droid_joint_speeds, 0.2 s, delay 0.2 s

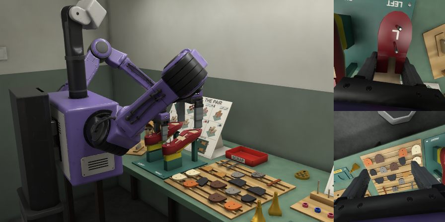R joints 152 46 55 118 -16 -105 90, 389 -168 304, 0 0 -100, 0 100 0, 94. L joints 145 18 14 105 -18 -55 41, 501 236 121, 0 0 -100, -3 100 0, 53. Torso joints 664. Base. Camera -272 -1126 621, 50 84 -23, 86 -52 -3

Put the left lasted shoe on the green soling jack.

[-0.02, -0.02, 0.00, -0.02, 0.00, 0.00, -0.01, 0.00, -0.16, -0.03, -0.03, -0.03, -0.08, 0.17, -0.05, 0.54, 0.000, 0.000, 0.000, 0.00]
